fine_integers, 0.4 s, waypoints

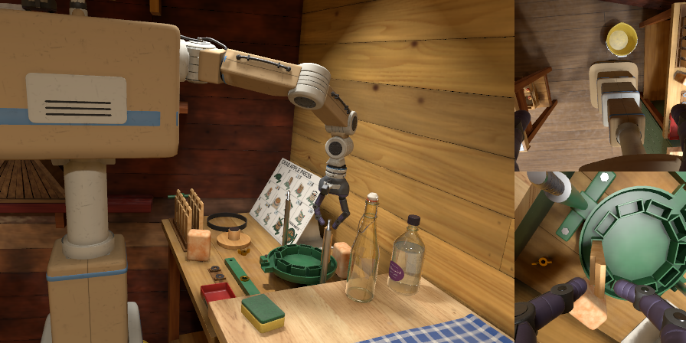R -48 -680 1024, 2 2 -100, 78 62 3, 24, tips 0 -21 146, 0 20 146. L 390 122 1493, 0 0 -100, 0 -100 0, 126, tips 0 75 146, 0 -74 147. Base. Camera -1060 -61 1476, 91 -34 -25, -33 -94 6
-4771,-67950,102356,13666,28196,386,2419,0,-2053,14598,0,2026,14638,39032,12237,149330,-31396,3,31,12610,0,7455,14602,0,-7406,14654,0,0,0

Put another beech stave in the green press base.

1548,-63501,105312,11712,29049,416,2441,0,-2103,14570,0,2077,14616,38977,12316,149338,-31411,4,12,12610,0,7455,14602,0,-7406,14654,0,-11,4
